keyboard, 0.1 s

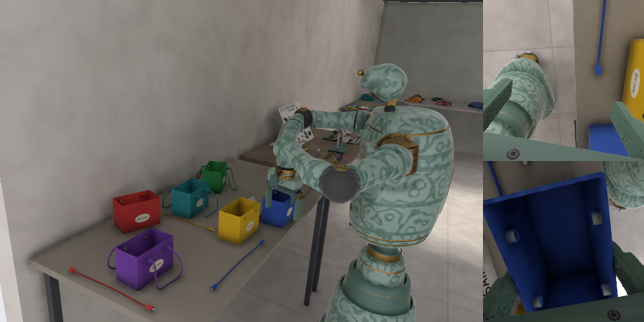R 193 599 1356, 0 100 0, 88 0 -47, 90. L 167 527 1104, 0 100 -1, -71 1 71, 110. Base. Camera 688, 2 31 95, 100 -6 0

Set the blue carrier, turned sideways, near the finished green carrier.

R> r4 x3
